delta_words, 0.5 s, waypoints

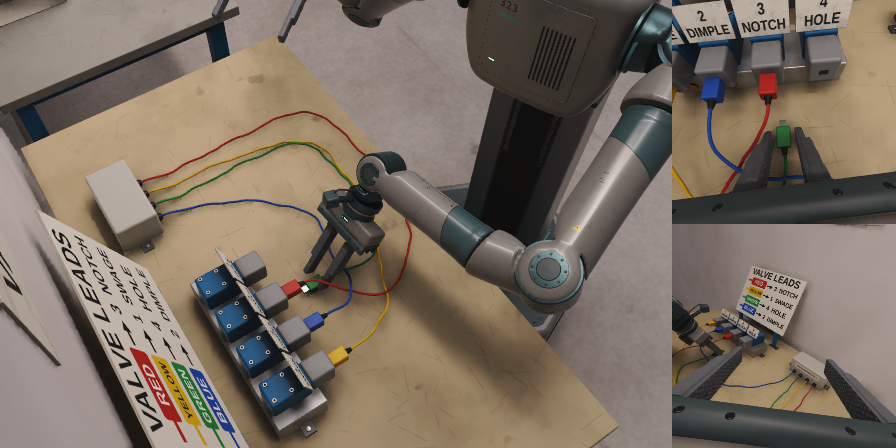R -178 919 1058, -37 28 -89, -93 -8 36, 128. L -50 1190 649, -46 81 -35, -61 0 79, 34. Camera 2044, -1 84 54, 100 1 0

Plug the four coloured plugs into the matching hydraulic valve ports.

R right 0 tipaway 0 L left 2 down 15 near 3 tipaway 0
